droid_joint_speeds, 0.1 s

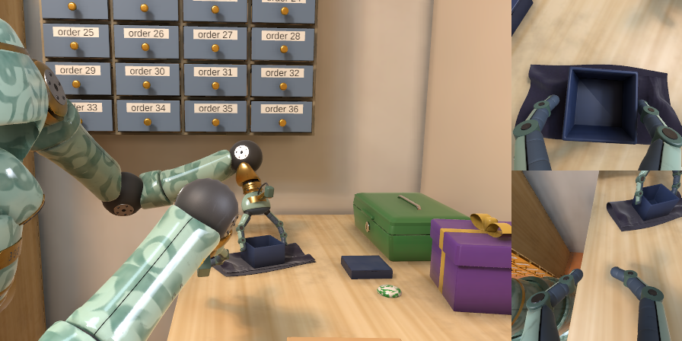R joints 31 21 -39 117 71 -81 52, 305 57 72, -11 77 -63, 99 14 0, 26, tips 0 -18 96, 0 18 97. L joints 25 40 -4 95 69 -96 36, 412 251 34, 19 -47 -87, -93 -38 0, 72, tips 0 42 96, 0 -41 97. Torso joints 389. Camera 346 -538 299, 6 99 -16, 100 -6 1

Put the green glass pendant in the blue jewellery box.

[0.00, 0.00, 0.00, 0.00, 0.00, 0.00, 0.00, 0.69, 0.000, 0.000, 0.000, 0.000, 0.000, 0.000, 0.19, 0.05, 0.07, 0.24, 0.10, -0.20, 0.33, 0.15, 0.000, 0.000, 0.000, 0.000, 0.000, 0.000, 0.000]
